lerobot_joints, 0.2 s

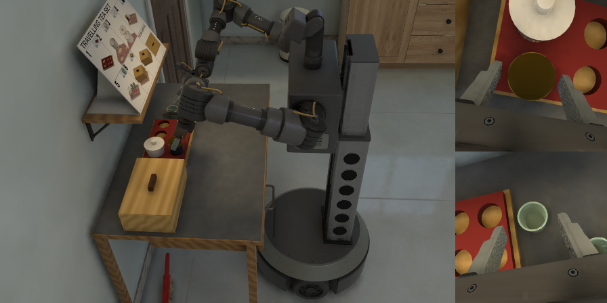R joints 111 25 -115 115 -66 -29 -4, 610 -179 867, 64 1 -77, 1 -100 0, 66. L joints 112 8 -115 104 -66 -9 5, 576 77 845, 42 0 -91, 1 -100 0, 72. Torso joints 584. Base. Camera 147 1449 2083, 12 -72 -68, -99 -10 -6
{"right_j1.pos": 110.9, "right_j2.pos": 25.1, "right_j3.pos": -115.1, "right_j4.pos": 114.7, "right_j5.pos": -65.7, "right_j6.pos": -29.1, "right_j7.pos": -3.5, "right_grip.pos": 60, "left_j1.pos": 111.8, "left_j2.pos": 8.4, "left_j3.pos": -114.8, "left_j4.pos": 104.2, "left_j5.pos": -66.3, "left_j6.pos": -9.1, "left_j7.pos": 5.0, "left_grip.pos": 66, "t1.pos": 584.0, "forward.pos": 0.0, "left.pos": 0.0, "turn_left.pos": 0.0}

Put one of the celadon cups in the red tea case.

{"right_j1.pos": 110.4, "right_j2.pos": 25.1, "right_j3.pos": -115.2, "right_j4.pos": 114.3, "right_j5.pos": -65.4, "right_j6.pos": -29.5, "right_j7.pos": -3.9, "right_grip.pos": 60, "left_j1.pos": 114.6, "left_j2.pos": 9.6, "left_j3.pos": -113.1, "left_j4.pos": 107.3, "left_j5.pos": -67.9, "left_j6.pos": -7.6, "left_j7.pos": 6.9, "left_grip.pos": 66, "t1.pos": 584.0, "forward.pos": 0.1, "left.pos": 0.0, "turn_left.pos": 0.0}
